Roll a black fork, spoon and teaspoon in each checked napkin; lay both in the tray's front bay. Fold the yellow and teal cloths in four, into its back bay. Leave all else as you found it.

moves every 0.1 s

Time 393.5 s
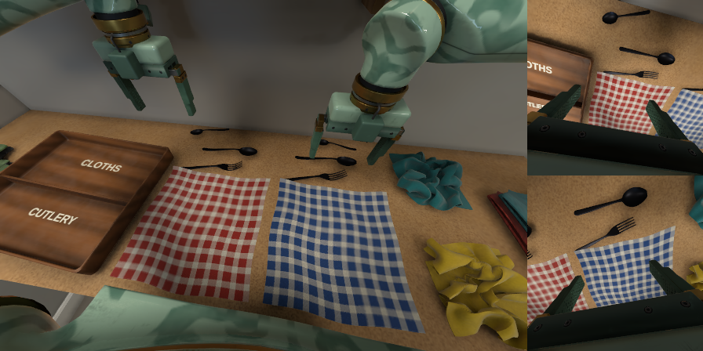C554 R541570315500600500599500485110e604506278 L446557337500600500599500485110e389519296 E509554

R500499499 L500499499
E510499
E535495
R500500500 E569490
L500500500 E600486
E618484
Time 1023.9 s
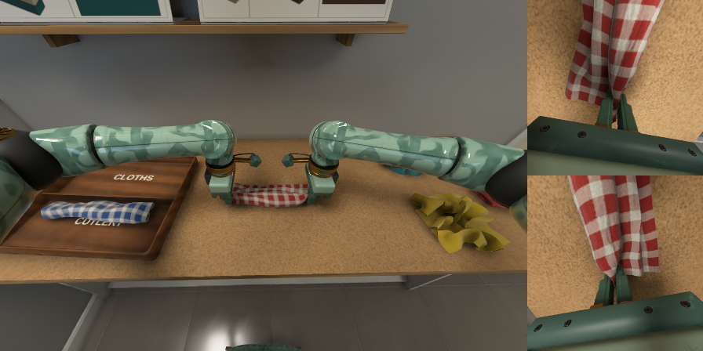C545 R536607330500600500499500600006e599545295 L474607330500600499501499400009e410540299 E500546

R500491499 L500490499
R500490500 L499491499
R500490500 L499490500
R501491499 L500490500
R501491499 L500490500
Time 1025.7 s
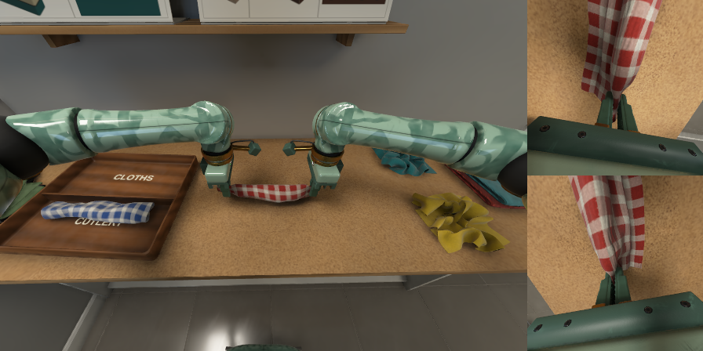C545 R536598330500600500499500600003e600540296 L474598330500600499501499400009e409535298 E500546

R501494498 L500495499
R501489498 L500489498
R501485497 L500485498
R500484496 L500485497
R500483496 L500485496501500500500
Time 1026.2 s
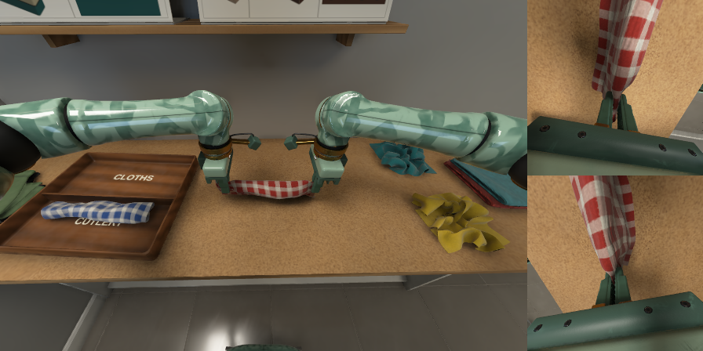C545 R536592329500600500499500600003e600536295 L474592329500600500501500400009e409531298 E500546

R500484495 L500484495
R500483494 L499483494
R500484493 L499483493
R500484492 L500484491
R501485490 L500485491
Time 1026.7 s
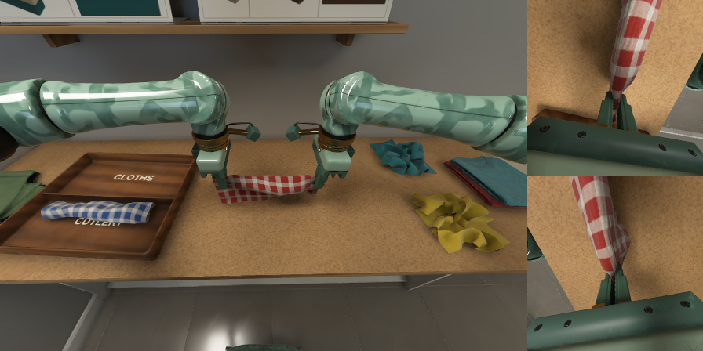C545 R536584326500600500499500600003e601531294 L474584325500600500501500400009e408526297 E500546

R501485489 L500486490
R501487489 L500487489
R500488490 L499488489
R500490491 L499490491
R500494494 L499494494
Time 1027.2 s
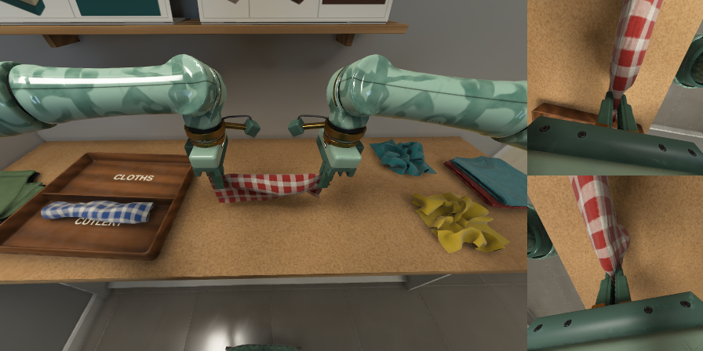C545 R536579322500600500499500600003e603526293 L474579321500600500501500400009e406521295 E500546

hold
hold
hold
hold
hold
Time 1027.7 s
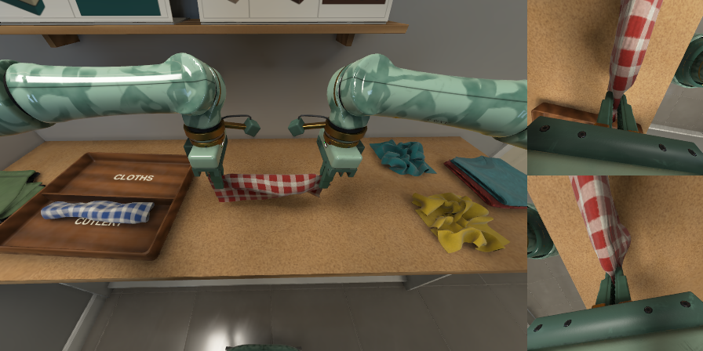C545 R536578321500600500499500600003e603526293 L474578321500600500501500400009e406521295 E500546

hold
hold
hold
R499497494500501499500 L499498494
R498495489 L498496489
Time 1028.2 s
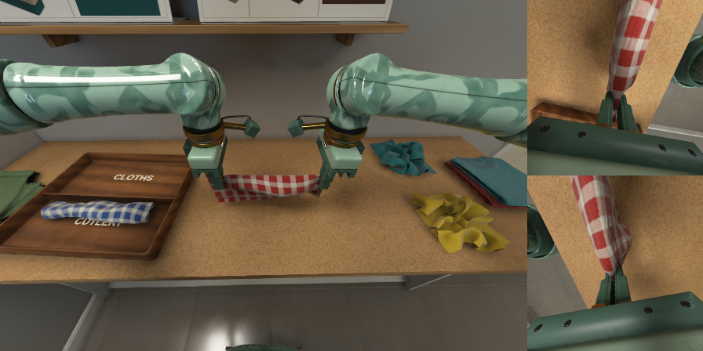C545 R536578320500600500500500600003e603525293 L474578319500600500501500400009e406520295 E500546

R497494485 L496494485
R496494483 L496493484
R496493483 L496493483
R496493484 L496494483
R497494485 L496495484499500500500
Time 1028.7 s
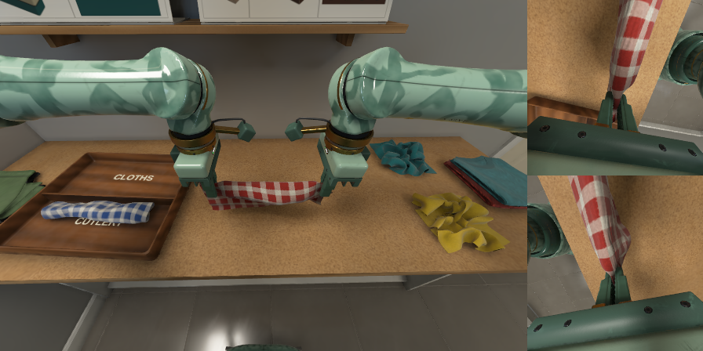C545 R534575313501600500500500600003e603522292 L472575312500600501501501400009e403517292 E500546

R497495487 L496495487
R499497492 L498497492
R500499496
hold
L500499500
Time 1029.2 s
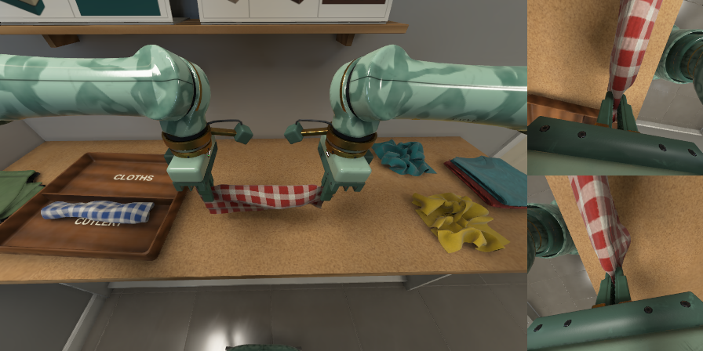C545 R533574309501600500500500600003e603520291 L472574308500600500501500400009e401516291 E500546

hold
hold
hold
B500501500
hold
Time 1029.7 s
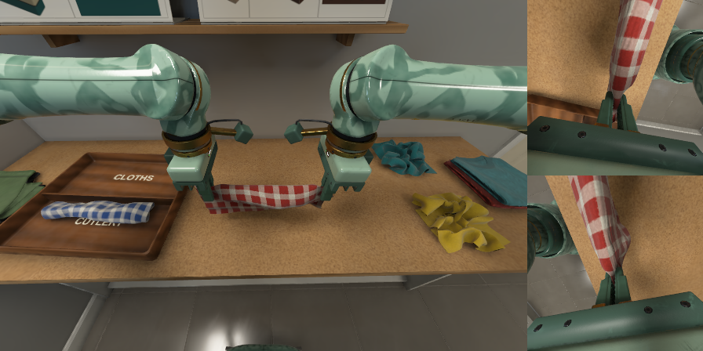C545 R533574309501600500500500600003e603520291 L472574309500600500501500400009e401516291 E500546

B500502500
B500503500
hold
B500503500
B500503500
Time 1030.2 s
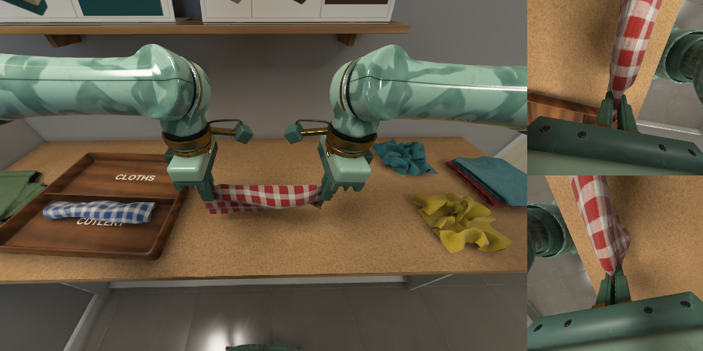C545 R533574309501600500500500600003e603520291 L472574309500600500501500400009e401516291 E500546

B499504500
B499504500
R500499499 B500505500
B500505500
B500505500
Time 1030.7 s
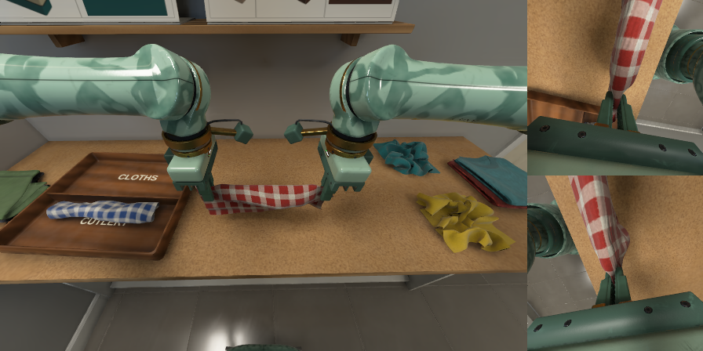C545 R533574309501600500500500600003e603520291 L472574309500600500501500400009e401516291 E500546

B500505500
B500505500
B499505500
B499505500
B500505500
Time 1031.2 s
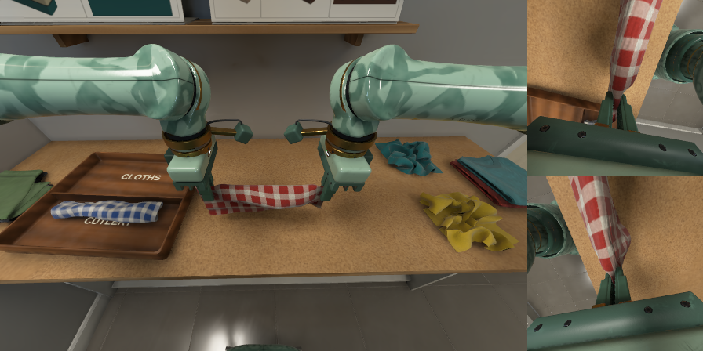C545 R533574309501600500500500600003e604520291 L472574309500600500501500400009e402516291 E500546

B500506500
B500506500
B499506500
B500505500
B500505500
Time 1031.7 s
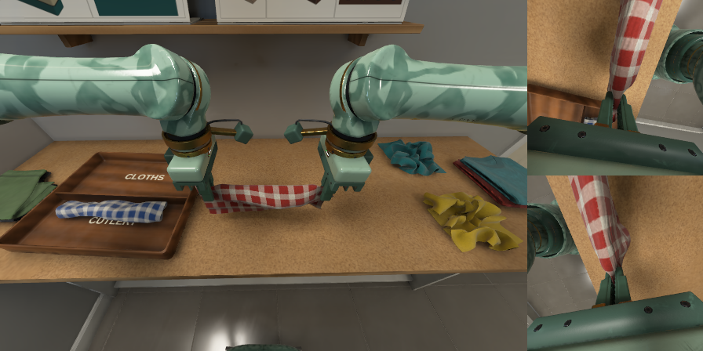C545 R533574309501600500500500600003e604520292 L472574309500600500501500400009e402516291 E500546

B500505500
B499506500
B499505500
B500505500
B500505500
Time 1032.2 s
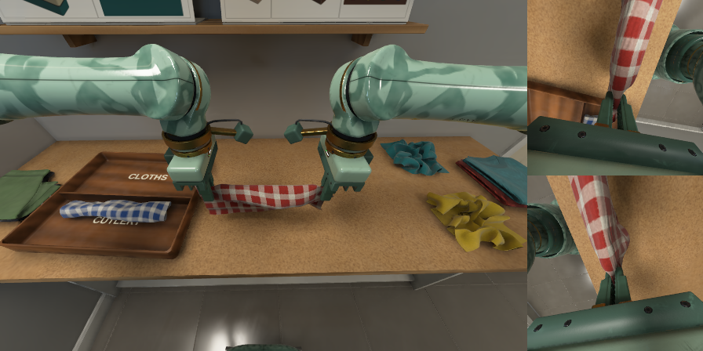C545 R533574309501600500500500600003e604520291 L472574309500600500501500400009e401516291 E500546

B500505499
B500504500
B500503500
B500503500
B500503500
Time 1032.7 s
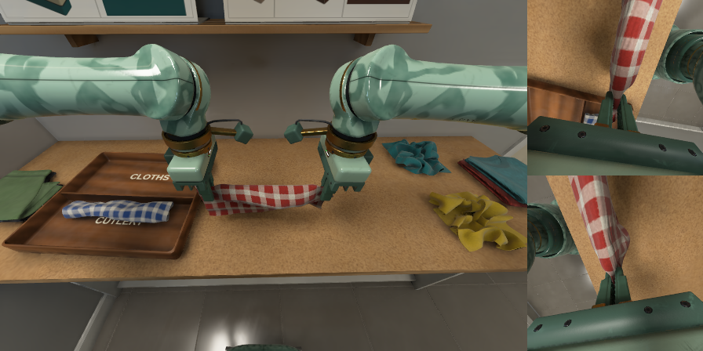C545 R533574309501600500500500600003e603520291 L472574309500600500501500400009e401516291 E500546

B499503500
B499503500
hold
hold
B500501500
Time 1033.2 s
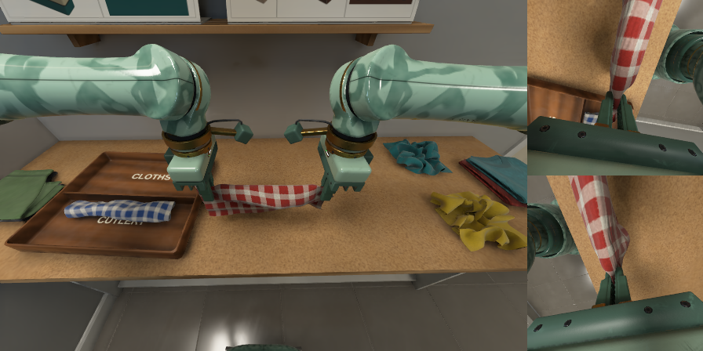C545 R533574309501600500500500600003e603520291 L472574309500600500501500400009e401516291 E500546

hold
hold
hold
hold
B500501500
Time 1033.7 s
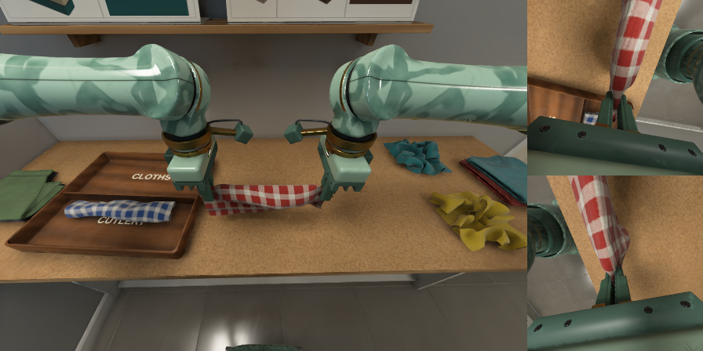C545 R533574309501600500500500600003e603520291 L472574309500600500501500400009e401516291 E500546

B500502500
B500502500
B500502500
B500503500
B500504500
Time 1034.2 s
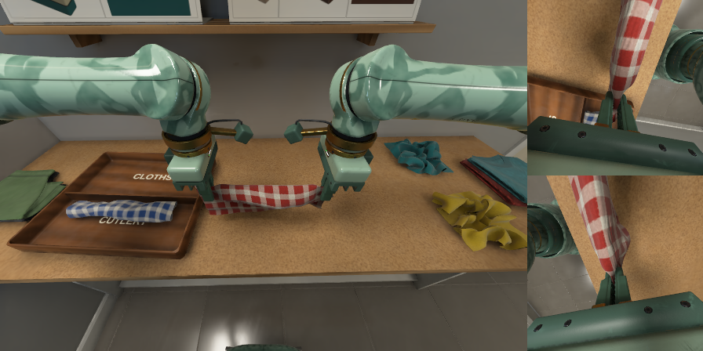C545 R533574309500600500500500600003e603520291 L472574309500600500501500400009e401516291 E500546

B500504500
B500504500
B500504500
B499504500
B499504500
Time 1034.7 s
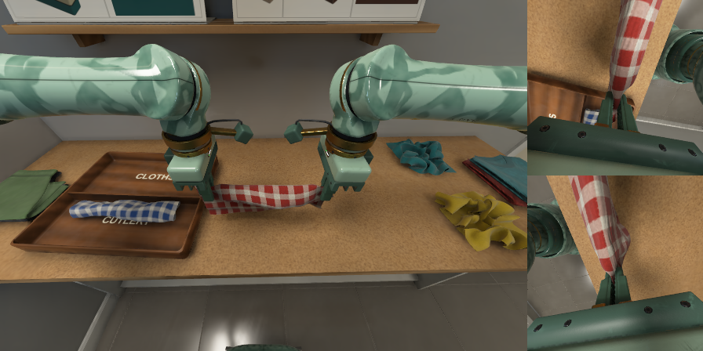C545 R533574309501600500500500600003e604520291 L472574309500600500501500400009e402516291 E500546

B500505500
B500505500
B500505500
B500506500
B500506500
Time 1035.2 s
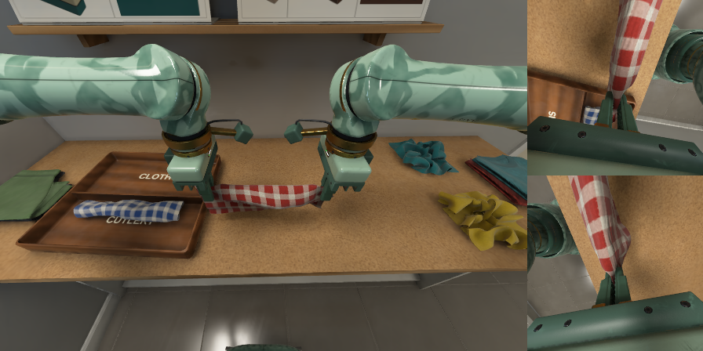C545 R533574309501600500500500600003e604520291 L472574309500600500501500400009e401516291 E500546

B499506500
B499505500
B500505500
B500505500
B500506500
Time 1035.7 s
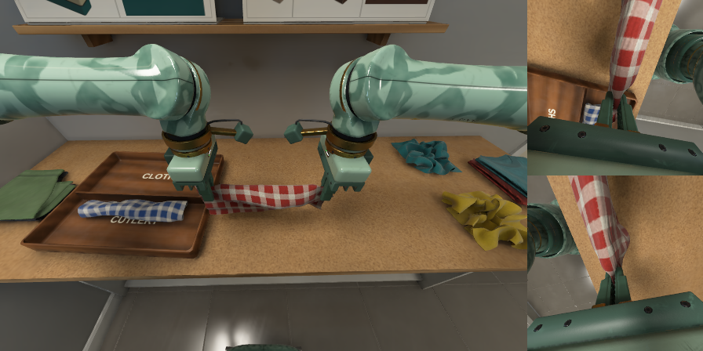C545 R533574309501600500500500600003e604520291 L472574309500600500501500400009e402516291 E500546

B500506500
B500506500
B499505500
B499505499
B500505500
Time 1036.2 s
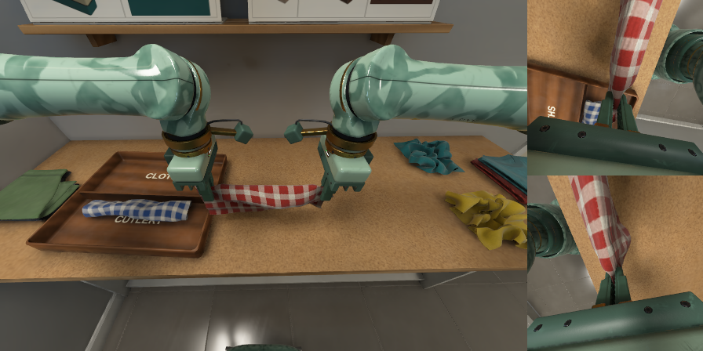C545 R533574309501600500500500600003e604520292 L472574309500600500501500400009e401516291 E500546

B500504500
B500504500
B500504500
B500504500
B499503500
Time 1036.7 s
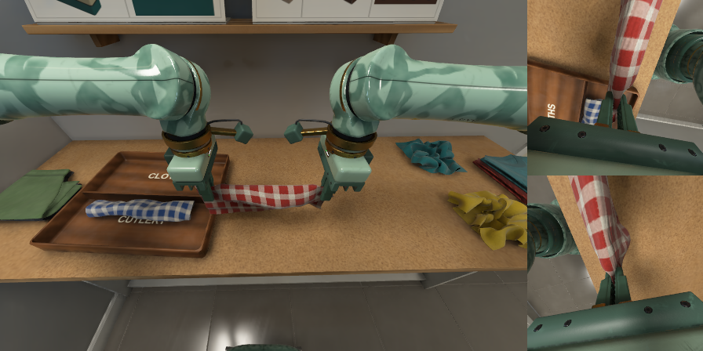C545 R533574309501600500500500600003e604520291 L472574309500600500501500400009e402516291 E500546

B499503500
hold
B500502500
hold
B500502500
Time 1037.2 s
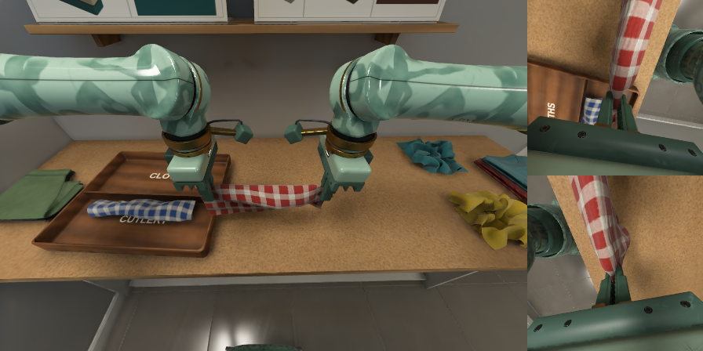C545 R533574309501600500500500600003e604520291 L472574309500600500501500400009e401516291 E500546

hold
hold
hold
hold
B500501500
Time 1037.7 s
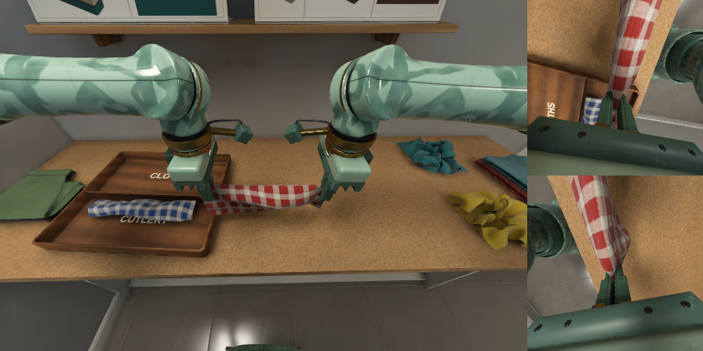C545 R533574309501600500500500600003e603520291 L472574309500600500501500400009e401516291 E500546

hold
B500502500
B500502500
B500503500
B500503500
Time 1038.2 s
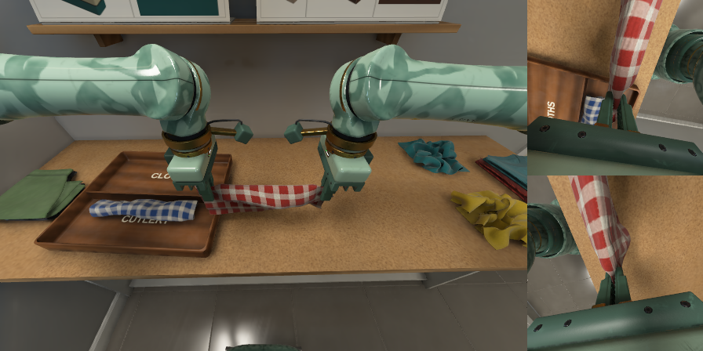C545 R533574309501600500500500600003e604520291 L472574309500600500501500400009e401516291 E500546

B500504500
B500504500
B500504500
B500504500
B499504500
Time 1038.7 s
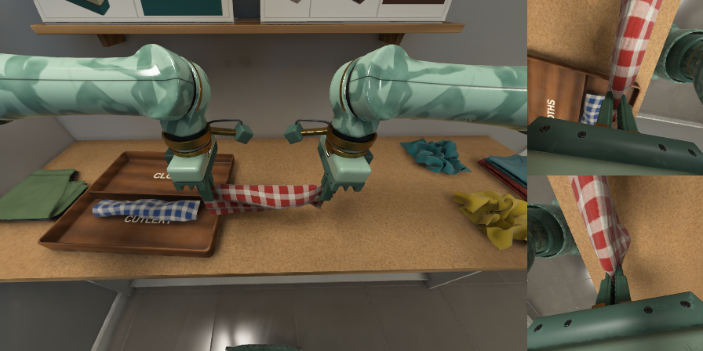C545 R533574309501600500500500600003e604520291 L472574309500600500501500400009e401516291 E500546

B499505500
B500505500
B500505499
B500505500
B500506500
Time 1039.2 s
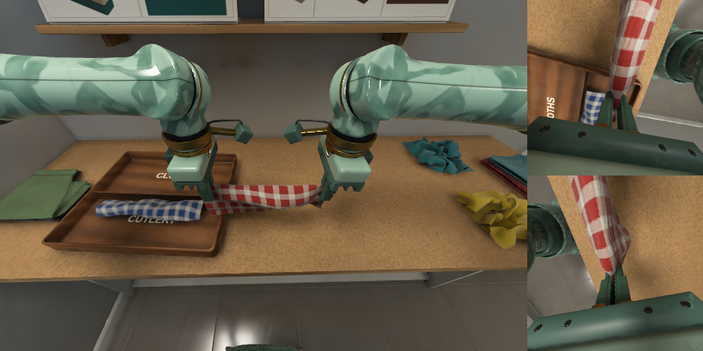C545 R533574309501600500500500600003e604520291 L472574309500600500501500400009e401516291 E500546

L499499499 B500506500
B499506500
B499505500
B500505500
B500506500
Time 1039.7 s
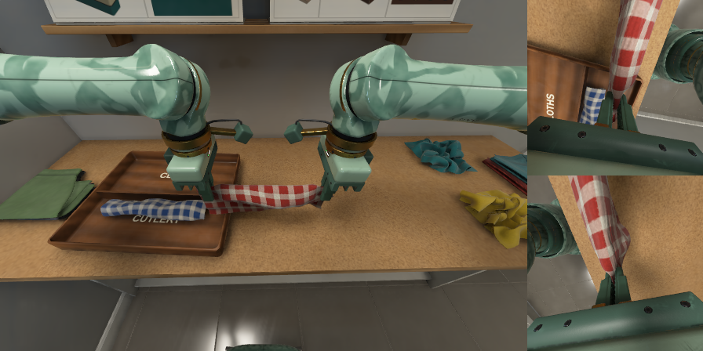C545 R533574309501600500500500600003e604520291 L472574309500600500501500400009e401516291 E500546

B500506500
B499505500
B499505500
B500505500
B500505500
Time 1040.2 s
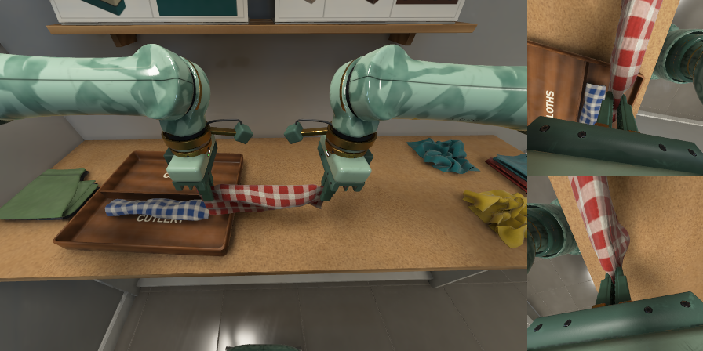C545 R533574309501600500500500600003e604520291 L472574309500600500501500400009e401516291 E500546

B500505500
B500505500
B500504500
B500503500
B500503500
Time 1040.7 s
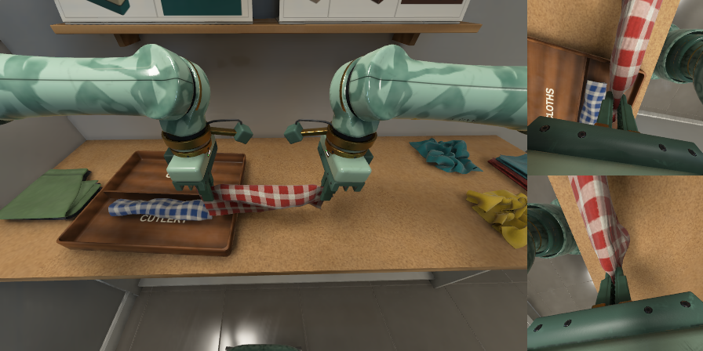C545 R533574309501600500500500600003e604520291 L472574309500600500501500400009e401516291 E500546

B500503500
B499503500
B499503500
hold
B500501500
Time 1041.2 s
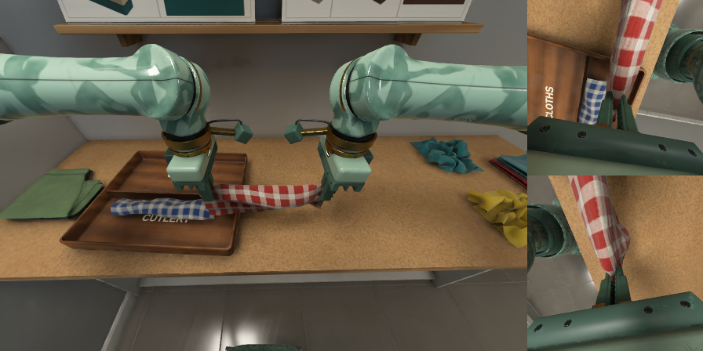C545 R533574309501600500500500600003e604520291 L472574309500600500501500400009e401516291 E500546

hold
hold
B500501500
hold
hold
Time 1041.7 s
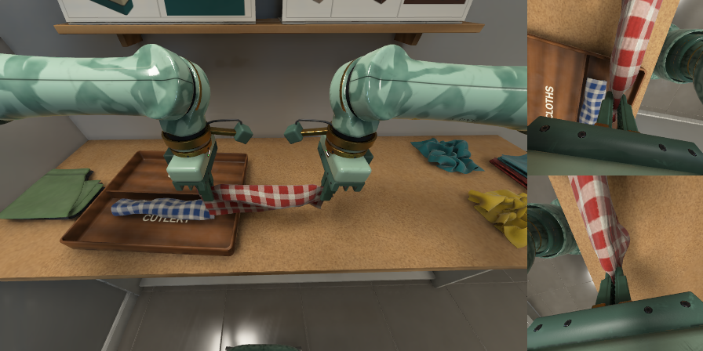C545 R533574309501600500500500600003e603520291 L472574309500600500501500400009e401516291 E500546

B500501500
hold
B500502499
B500503500
B500503500
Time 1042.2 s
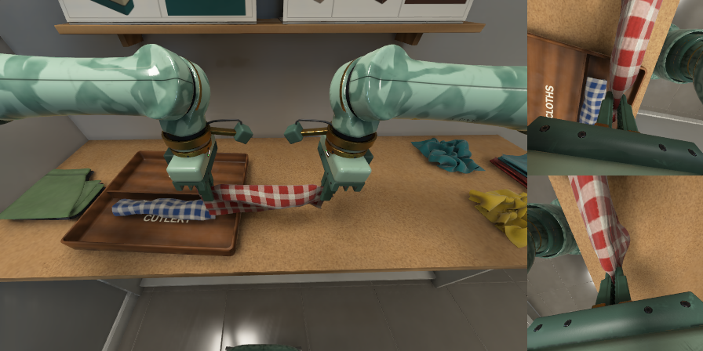C545 R533574309501600500500500600003e604520291 L472574309500600500501500400009e401516291 E500546

B500503500
B500503500
B500504500
B500504500
B499505500
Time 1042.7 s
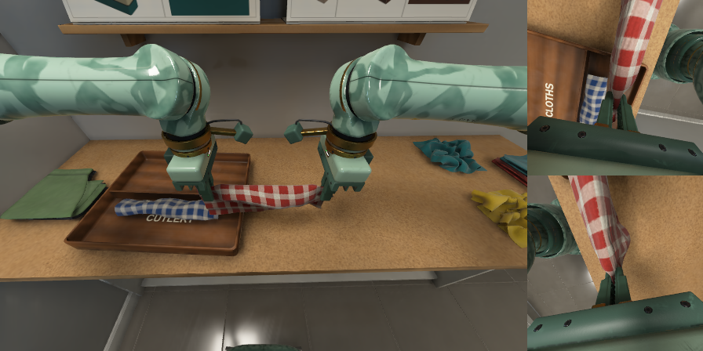C545 R533574309501600500500500600003e603520291 L472574309500600500501500400009e401516291 E500546

B499505500
B500505500
B500505500
B500505500
B500505500
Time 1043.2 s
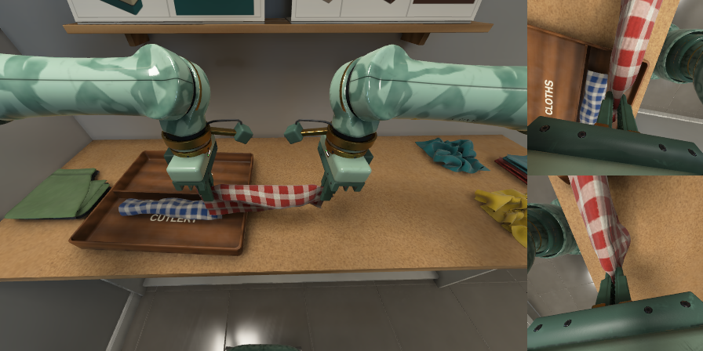C545 R533574309501600500500500600003e604520291 L472574309500600500501500400009e401516291 E500546

B500506500
B499506500
B499506500
B500505500
B500505500
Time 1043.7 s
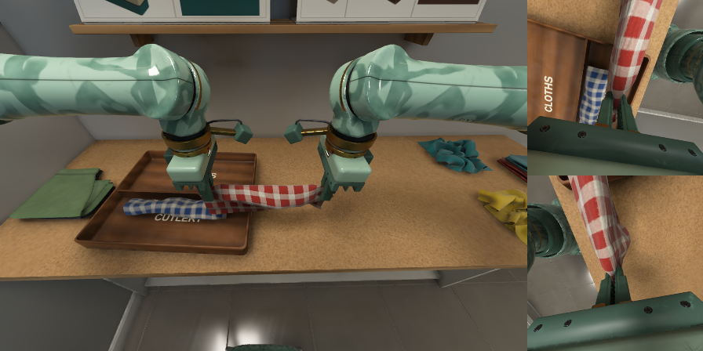C545 R533574309501600500500500600003e604520292 L472574309500600500501500400009e401516291 E500546

B500505500
B500506500
B500506500
B499505500
B499505500
